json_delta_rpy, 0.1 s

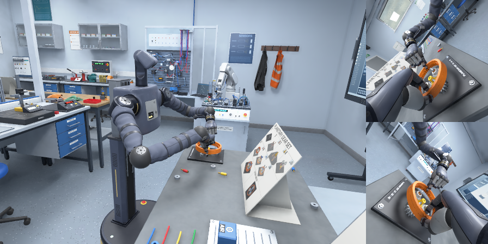R 476 7 69, 15 34 -93, -17 93 32, 0, tips 15 34 124, 17 54 125, 6 45 63, -10 43 56, -22 42 51. L 450 152 69, 26 -26 -93, -17 94 -31, 0, tips 15 -37 124, 16 -56 126, 6 -45 63, -10 -43 56, -22 -42 51. Base. Camera 771 -1105 562, -36 89 -28, 92 38 3

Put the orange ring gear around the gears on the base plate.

{"right": {"position": {"x": 0.1, "y": -0.1, "z": -2.3}}, "left": {"position": {"x": 0.1, "y": -0.1, "z": -2.2}}}
